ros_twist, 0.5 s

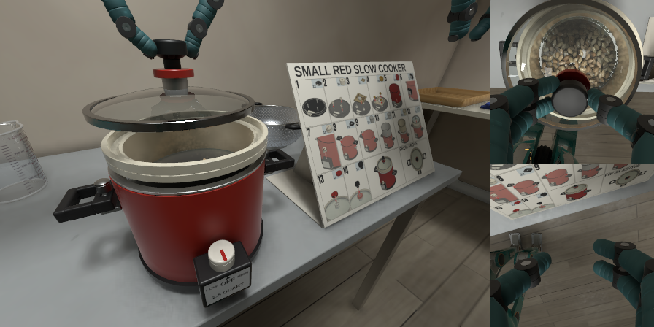R 437 -380 310, -1 -5 -100, 7 -100 5, 40, tips 0 -29 146, 12 28 147, -12 28 146. L 451 12 288, -1 2 -100, 25 -97 -2, 25, tips 0 21 145, 12 -20 146, -12 -23 146. Base. Head -12 29. Camera 197 -19 272, 86 -18 -48, -20 -98 0

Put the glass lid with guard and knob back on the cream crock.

right_twist: {linear: {x: 0.000, y: 0.000, z: 0.000}, angular: {x: 0.00, y: 0.00, z: 0.00}}
right_gripper: {position: 0.040}
right_thumb: {thumb_x: 0.000, thumb_y: 0.000, thumb_z: 0.000}
right_index: {index_x: 0.000, index_y: 0.000, index_z: 0.000}
right_middle: {middle_x: 0.000, middle_y: 0.000, middle_z: 0.000}
left_twist: {linear: {x: 0.003, y: -0.017, z: -0.021}, angular: {x: 0.00, y: 0.00, z: 0.00}}
left_gripper: {position: 0.010}
left_thumb: {thumb_x: 0.000, thumb_y: 0.000, thumb_z: 0.000}
left_index: {index_x: 0.000, index_y: 0.000, index_z: 0.000}
left_middle: {middle_x: 0.000, middle_y: 0.000, middle_z: 0.000}
cmd_vel: {linear: {x: 0.000, y: 0.000}, angular: {z: 0.000}}
head: {pan: 0.00, tilt: 0.00}
